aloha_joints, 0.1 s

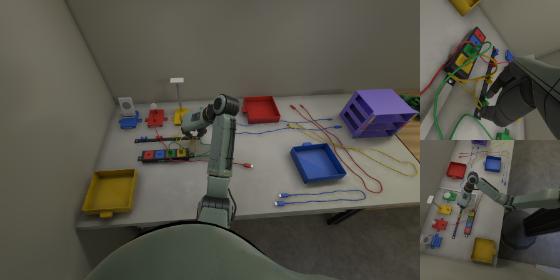R joints 25 28 96 40 -103 -82, 658 -121 55, 30 -10 -95, 37 93 2, 9, tips 19 37 149, 21 78 151, 8 53 85, -13 49 76. Torso joints 547. Base. Head -17 51. Camera 102 -22 721, 60 -18 -78, -29 -96 0
[0.429, 0.486, 1.670, 0.703, -1.802, -1.427, 0.08, 0.019, 0.037, 0.149, 0.021, 0.078, 0.151, 0.008, 0.053, 0.085, -0.013, 0.049, 0.076, 0.547, 0.000, 0.000, 0.000, -0.298, 0.899]

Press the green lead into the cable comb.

[0.427, 0.444, 1.753, 0.624, -1.750, -1.263, 0.10, 0.019, 0.035, 0.149, 0.020, 0.078, 0.151, 0.008, 0.053, 0.088, -0.013, 0.048, 0.079, 0.547, 0.000, 0.000, 0.000, -0.295, 0.898]
